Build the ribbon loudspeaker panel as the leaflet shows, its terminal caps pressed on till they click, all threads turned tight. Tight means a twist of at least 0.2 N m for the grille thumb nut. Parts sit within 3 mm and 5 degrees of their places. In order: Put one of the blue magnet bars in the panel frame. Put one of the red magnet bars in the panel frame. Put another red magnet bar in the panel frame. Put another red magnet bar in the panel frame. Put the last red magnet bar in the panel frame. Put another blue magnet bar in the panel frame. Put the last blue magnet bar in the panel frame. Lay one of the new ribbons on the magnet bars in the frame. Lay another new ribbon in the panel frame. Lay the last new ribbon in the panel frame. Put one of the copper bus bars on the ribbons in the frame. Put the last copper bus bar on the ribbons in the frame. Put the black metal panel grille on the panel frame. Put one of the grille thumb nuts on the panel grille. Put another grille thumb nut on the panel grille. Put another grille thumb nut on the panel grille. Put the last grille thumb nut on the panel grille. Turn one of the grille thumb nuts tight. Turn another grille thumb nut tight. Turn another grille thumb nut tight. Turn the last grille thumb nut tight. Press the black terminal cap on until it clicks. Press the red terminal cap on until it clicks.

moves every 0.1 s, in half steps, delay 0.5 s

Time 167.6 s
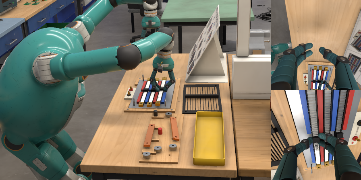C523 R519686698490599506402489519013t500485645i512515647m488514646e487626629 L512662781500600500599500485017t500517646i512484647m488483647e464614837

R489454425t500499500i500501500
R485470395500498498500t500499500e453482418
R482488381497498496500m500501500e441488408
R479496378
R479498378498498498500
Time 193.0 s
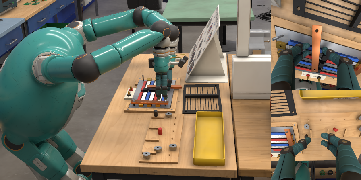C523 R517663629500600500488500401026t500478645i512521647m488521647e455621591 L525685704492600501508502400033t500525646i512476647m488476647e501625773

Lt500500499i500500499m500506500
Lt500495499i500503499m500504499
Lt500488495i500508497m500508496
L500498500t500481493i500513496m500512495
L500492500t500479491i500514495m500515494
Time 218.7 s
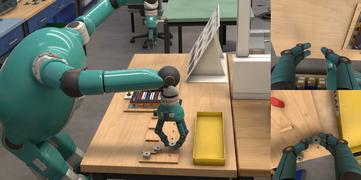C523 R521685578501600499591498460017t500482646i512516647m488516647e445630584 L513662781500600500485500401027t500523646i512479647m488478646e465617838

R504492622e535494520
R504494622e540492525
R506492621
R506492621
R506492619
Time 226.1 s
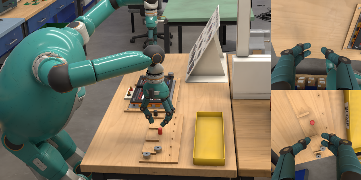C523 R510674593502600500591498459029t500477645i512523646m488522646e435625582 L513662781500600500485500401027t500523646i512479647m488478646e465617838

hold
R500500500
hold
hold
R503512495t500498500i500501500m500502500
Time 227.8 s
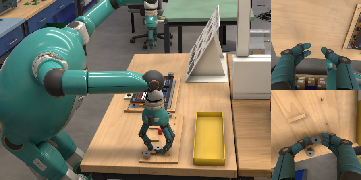C523 R509689575501600499591498459032t500475645i512523646m488524646e433628580 L513662781500600500485500401027t500523646i512479647m488478646e465617838

Rt500504500i500496500m500496500
Rt500504500i500496500m500496500
Rt500504500i500496500m500496500
R500498500t500504500i500496500m500496500
R500492500t500502500i500501500m500496500
R500474500i500499500m500499500
R500454508t500508497i500494498m500495498
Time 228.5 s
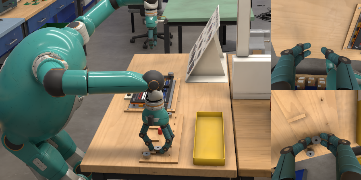C523 R509689575501600499591498459024t500479645i512519646m488520646e433628580 L513662781500600500485500401027t500523646i512479647m488478646e465617838

R497444537t500513494i500489496m500491496
R494446571
R492464600t500512496i500490497m500491497e501486504
R491484616t500512496i500489497m500490497e509486506
R490492624t500513495i500488496e520498506
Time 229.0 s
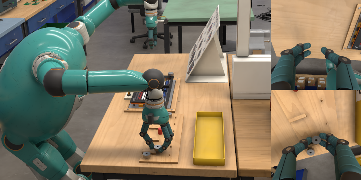C523 R509686575501600499591498459019t500481646i512517647m488516647e433627580 L513662781500600500485500401027t500523646i512479647m488478646e465617838

R490494624t500515494i500487495m500488496e533502510
R490494624t500517493i500486494m500487495e542500514
R491492626
R489492627
R490492624
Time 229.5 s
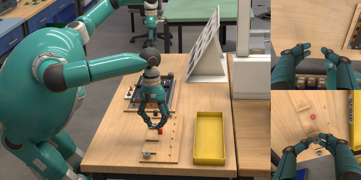C523 R508675596502600499591498459015t500483645i512515647m488515646e433624581 L513662781500600500485500401027t500523646i512479647m488478646e465618838

R490494624
R490494624500500502500e577494550
R490492624e580488561
R490492624
R492494622
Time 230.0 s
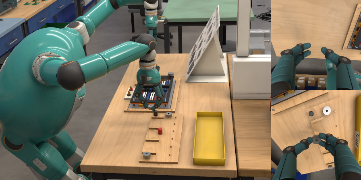C523 R505673630502600499591497459014t500483645i512515646m488515646e445624585 L513662781500600500485500401027t500523646i512479647m488478646e465618838

R492492624
R492492624e566488595
R490492624e557484599
R490492624e550486606
R490492624e541484612
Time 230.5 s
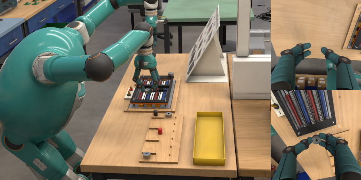C523 R503671664501600498591498459014t500483645i512515646m488515646e467623600 L513662781500600500485500401027t500523646i512479647m488478646e465617838

R491492626
R492492624
R491494618
R493496606
R496510570
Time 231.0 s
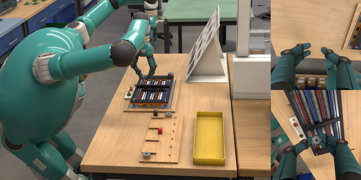C523 R501669698501600499591498459014t500483645i512515646m488515646e484620626 L513662781500600500485500401027t500523646i512479647m488478646e465618838

R499522535
R500516510
R500506500
hold
hold
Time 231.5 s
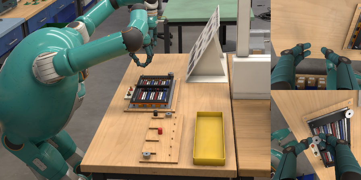C523 R499668731501600499591499459014t500483645i512515646m488515646e490618657 L513662781500600500485500401027t500523646i512479647m488478646e465617838

hold
hold
hold
R500510500500500498500
R500520500499500496500
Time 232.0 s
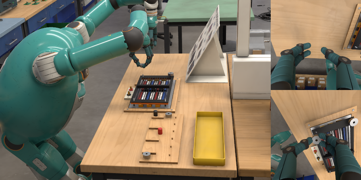C523 R499671735501600499591498459014t500483645i512515646m488515646e491619661 L513662781500600500485500401027t500523646i512479647m488478646e465617838

R500530500
R500532502
R500528500
R500520500
R500514500
R500510500
R500510500
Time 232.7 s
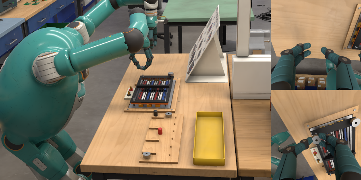C523 R499675735503600499591497459014t500483645i512515646m488515646e491621661 L513662781500600500485500401027t500523646i512479647m488478646e465617838

R500512500
R500510500
hold
hold
Rt500508497i500493498m500493498
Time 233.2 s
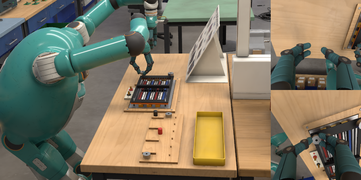C523 R499680735503600499591497459014t500483645i512515646m488515646e492624661 L513662781500600500485500401027t500523646i512479647m488478646e465617838

Rt500499500i500499500m500499500
Rt500499500i500501500m500501500
R500498498t500498500i500503500m500503500
R501480494500504500500t500497500i500504500m500504500
R504462481500508500500t500496500i500506500m500506500
R514466440500520500500t500496500i500505500e495478444
R527482401500534500500t500498500i500503500e491482406
R533492379500542502500
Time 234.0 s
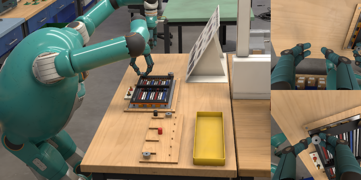C523 R499681735503600499591497459018t500481645i512516646m488516646e492625661 L513662781500600500485500401027t500523646i512479647m488478646e465617838

R532498377500544502500
R530498378500544502500
R530498378500544502500
R530496378500542500500
R530496378500542500500e452496412
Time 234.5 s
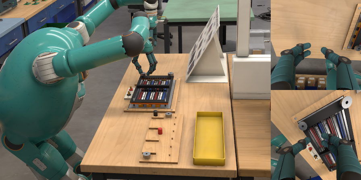C523 R503675720503600499582497442029t500476645i512522647m488522646e490621649 L513662781500600500485500401027t500523646i512479647m488478646e465617838

R531498380498542502500
R533498379498544502500
R532498377500544500500
R533498379500542500500
R530500384498540500500
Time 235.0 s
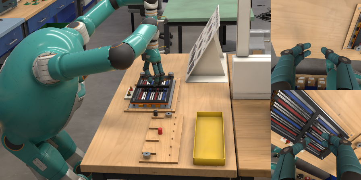C523 R511674686502600499552498415029t500476645i512522647m488522646e482622620 L513662781500600500485500401027t500523646i512479647m488478646e465618838

R526506397498536500500e462502465
R517520433500524500500e475500478
R509528474500510500500e492506491
R503520495
hold
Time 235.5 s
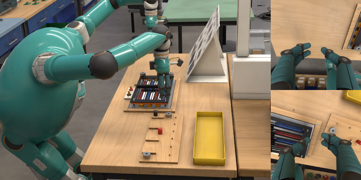C523 R519674653500600499514499401029t500476645i512522647m488522646e468623601 L513662781500600500485500401027t500523646i512479647m488478646e465617838

hold
R500500500
hold
hold
R502512498500496500500t500498500i500502500m500502500
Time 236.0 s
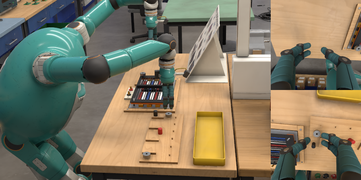C523 R522678640499600499499499400029t500476645i512522647m488522646e462624596 L513662781500600500485500401027t500523646i512479647m488478646e465618838

R503526495500492500500
R504534497500492500500t500499500
R502534500
R500530500
R500524500
R500512500
hold
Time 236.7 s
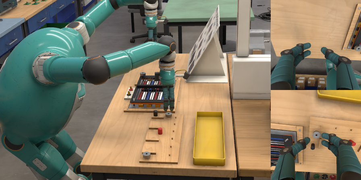C523 R523681640500600498502498400031t500475645i512524647m488523646e462625596 L513662781500600500485500401027t500523646i512479647m488478646e465618838

hold
R500500500500498500500t500504500i500496500m500496500
Rt500505500i500495500m500495500
Rt500505500i500495500
Rt500505500i500495500m500495500
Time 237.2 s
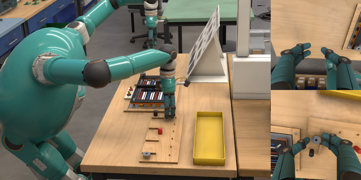C523 R523688640500600498504498400032t500475645i512524647m488524646e463628595 L513662781500600500485500401027t500523646i512479647m488478646e465618838

Rt500505500i500495500m500495500
Rt500502500i500495500m500495500
R500498500t500499500i500495500m500501500
R500492500t500505498i500497499m500496499
R500478500t500513495i500493497m500491497
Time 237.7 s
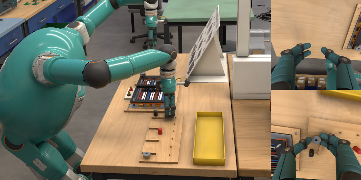C523 R523688640500600498505498400023t500480645i512520647m488520646e463628595 L513662781500600500485500401027t500523646i512479647m488478646e465618838

R498464502t500515494i500492496m500489496
R497444515500502500500
R497432533i500492497m500489496
R494438562500504500500t500513495m500488496
R493452585498506500500i500491497e535476542
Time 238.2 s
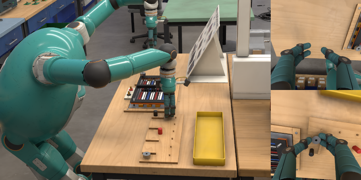C523 R523687640500600498505498400018t500481646i512515647m488518647e463628595 L513662781500600500485500401027t500523646i512479647m488478646e465618838

R489464588498506500500t500514495e536474546
R491474577500504500500
R494494550m500487495
R498514521500502500500t500514494i500490496
R499516504t500515494m500486495
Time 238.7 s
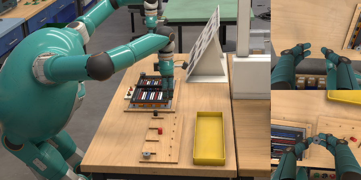C523 R522672650500600499502499400016t500483645i512515646m488517647e465623599 L513662781500600500485500401027t500523646i512479647m488478646e465618838

hold
hold
Rt500516493i500489496
hold
Rm500485494
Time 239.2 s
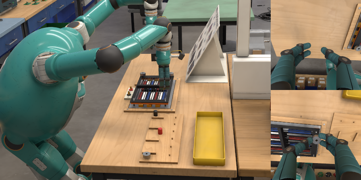C523 R520669664500600498499498400016t500484645i512515646m488517647e473620608 L513662781500600500485500401027t500523646i512479647m488478646e465617838

Rt500517493
Ri500488496m500484494
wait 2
R506512501499500506500
R508526500497500513500
R506534501
R502534502
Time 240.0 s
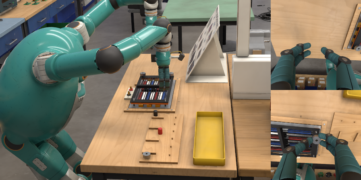C523 R520670664500600498499498400015t500484645i512515646m488517647e473620607 L513662781500600500485500401027t500523646i512479647m488478646e465617838

R500528500
R500520498
R500514500
R500510500
R500510500
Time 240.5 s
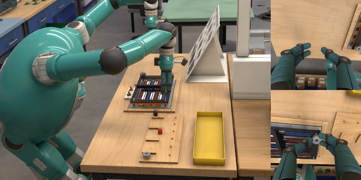C523 R522675664494600497500497400015t500484645i512514646m488517647e475622610 L513662781500600500485500401027t500523646i512479647m488478646e465617838

R500512500
R500508500
hold
hold
Rt500509497i500494498m500492497
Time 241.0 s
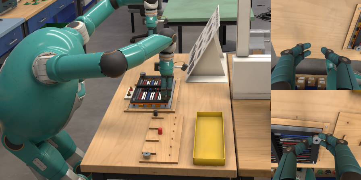C523 R521680664495600497500497400015t500484645i512514646m488517647e475625609 L513662781500600500485500401027t500523646i512479647m488478646e465617838

Rt500499500i500499500m500499500
Rt500498500i500501500m500501500
R500500500t500497500i500503500m500502500
R498482492500498502500t500497500i500504500m500504500
R494464479500494500500t500496500i500506500m500505500
R485468438502482500500t500496500m500503500
R477484397504470499500m500501500e436490433
R473496375504464497500t500499500
R472498373502462498500
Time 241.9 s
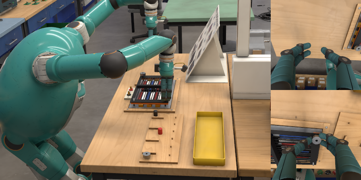C523 R521681664495600496500496400020t500481645i512516647m488519647e475625609 L513662781500600500485500401027t500523646i512479647m488478646e465617838

R473498375502462500500
R473496375502462500500
R473496375502462498500
R473498375502462498500
R473498377502462498500
